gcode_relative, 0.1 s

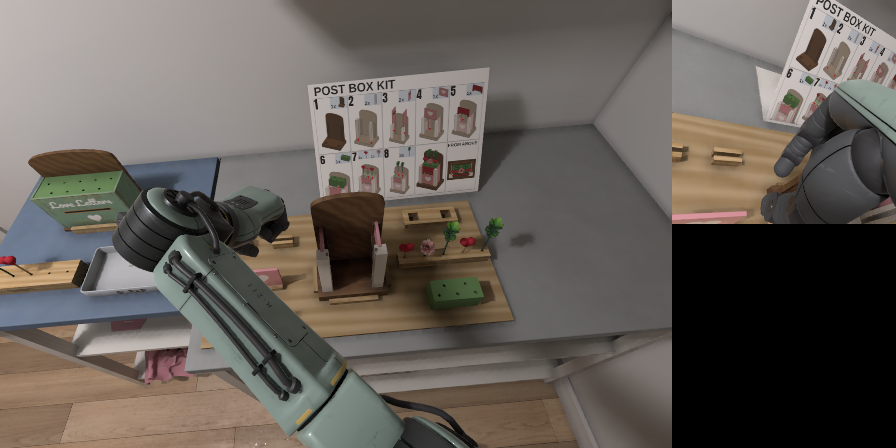R 640 211 1002, 5 1 -100, 75 -66 3, 8, tips 19 37 149, 21 75 150, 8 53 90, -13 48 80. Base. Camera 283 143 1506, 56 -12 -82, -28 -96 -5

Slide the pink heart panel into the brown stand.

G91 G1 X2.1 Y8.8 Z-9.1 A-1.8 B0.9 C3.8 S7.8
